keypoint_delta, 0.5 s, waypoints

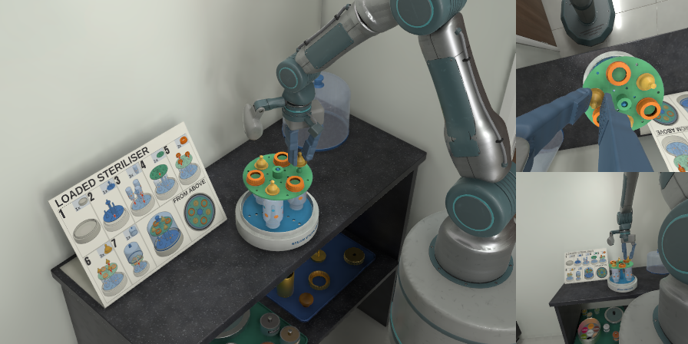R 80 1074 1301, 0 100 1, -95 0 -30, 18. Base. Camera 2101, -1 65 76, 100 1 0

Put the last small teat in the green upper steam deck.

R500508499494500500503500503 B501500500
